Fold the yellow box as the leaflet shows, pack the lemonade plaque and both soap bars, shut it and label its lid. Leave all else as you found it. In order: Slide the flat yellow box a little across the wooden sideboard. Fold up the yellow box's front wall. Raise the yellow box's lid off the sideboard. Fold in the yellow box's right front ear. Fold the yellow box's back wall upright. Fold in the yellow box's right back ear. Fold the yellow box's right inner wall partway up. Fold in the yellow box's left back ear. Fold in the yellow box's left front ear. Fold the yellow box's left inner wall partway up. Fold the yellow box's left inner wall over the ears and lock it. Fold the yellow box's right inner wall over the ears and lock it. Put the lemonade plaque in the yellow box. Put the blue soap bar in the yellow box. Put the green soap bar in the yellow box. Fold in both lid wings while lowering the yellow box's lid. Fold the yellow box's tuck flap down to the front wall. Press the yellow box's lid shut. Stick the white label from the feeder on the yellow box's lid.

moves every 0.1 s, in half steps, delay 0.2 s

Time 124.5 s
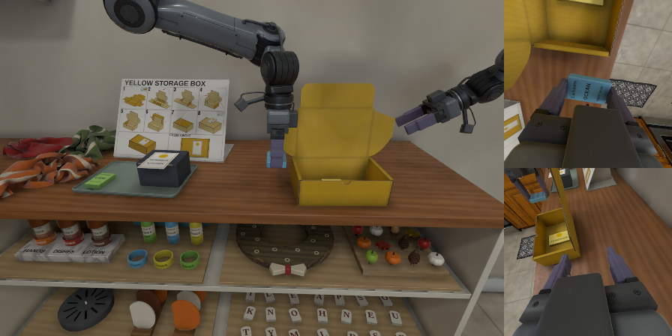C525 R611556442416553513515499599070e696454398 L524568408500600500492500400075e454485414

L625506517498494499500e650482598
L626506515e653468584
L626504515500496500500e655458565
L612504516500496500500e636462540
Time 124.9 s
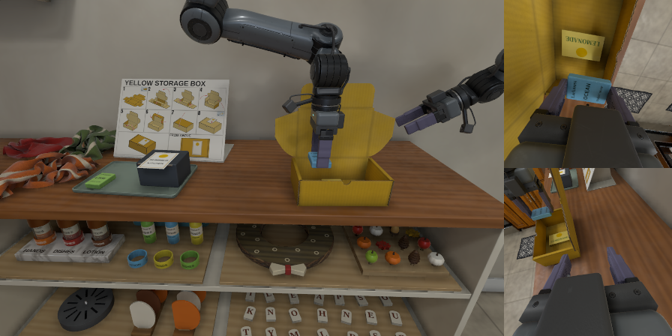C525 R611556443416553513515499599070e696454398 L551570412500600500496500400075e487483436

L591502512e597482511
L559502506e555498495
L526500501
hold
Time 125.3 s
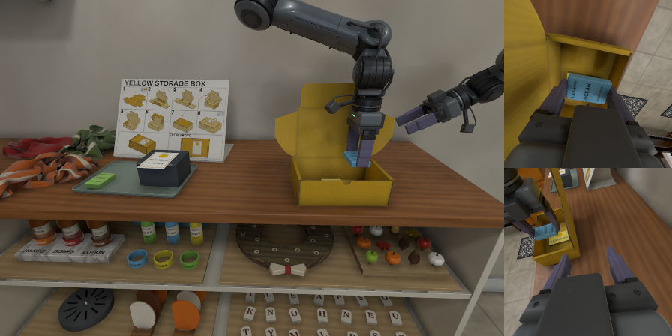C525 R611556443416553513515499599070e696454398 L574571415499600500498500400075e510478440

hold
hold
L499534502
L500570504
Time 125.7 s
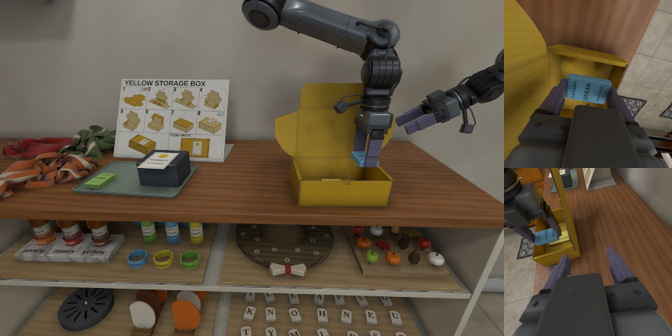C525 R611556443416553513515499599070e696454398 L575571415499600500498500400075e510478440

L500590504
L499590506
L493572506e509520482
L488548503
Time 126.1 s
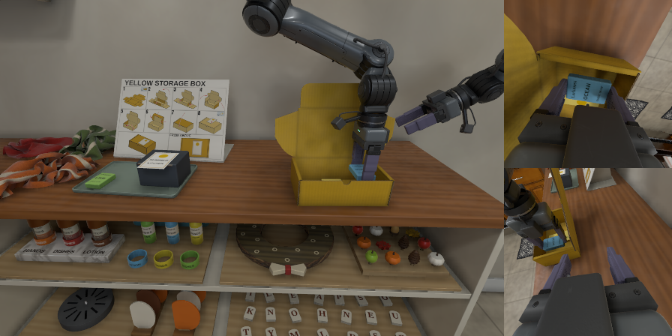C525 R611556443416553513515499599070e696454398 L575586416499600500498500400075e512484434

L492522503
hold
L497504501
hold
